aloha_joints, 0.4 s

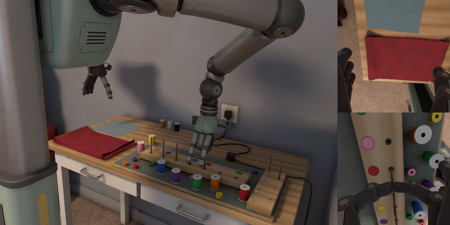R joints 80 53 -116 110 -62 -14 -36, 398 -284 93, -6 -1 -100, -100 -2 6, 0, tips 0 -10 128, 23 77 145, 0 7 130, -23 84 143. L joints 102 55 -120 108 -68 0 -128, 480 319 213, 0 0 -100, 0 -100 0, 126, tips 0 76 145, 23 -74 147, 0 -74 147, -23 -74 147. Torso joints 824. Base. Camera -423 -632 501, 82 50 -28, 53 -85 3
[1.774, 0.956, -2.096, 1.891, -1.195, 0.000, -2.237, 1.00, 0.000, 0.076, 0.145, 0.023, -0.074, 0.147, 0.000, -0.074, 0.147, -0.023, -0.074, 0.147, 1.402, 0.923, -2.028, 1.925, -1.079, -0.250, -0.632, 0.00, 0.000, -0.010, 0.128, 0.023, 0.077, 0.145, 0.000, 0.007, 0.130, -0.023, 0.084, 0.143, 0.824, 0.000, 0.000, 0.000]

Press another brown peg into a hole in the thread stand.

[1.774, 0.953, -2.096, 1.888, -1.195, 0.002, -2.238, 1.00, 0.000, 0.076, 0.145, 0.023, -0.074, 0.147, 0.000, -0.074, 0.147, -0.023, -0.074, 0.147, 1.375, 0.911, -2.034, 1.895, -1.052, -0.257, -0.653, 0.00, 0.000, 0.007, 0.115, 0.023, 0.078, 0.145, 0.000, -0.021, 0.106, -0.023, 0.089, 0.140, 0.824, 0.000, 0.000, 0.000]
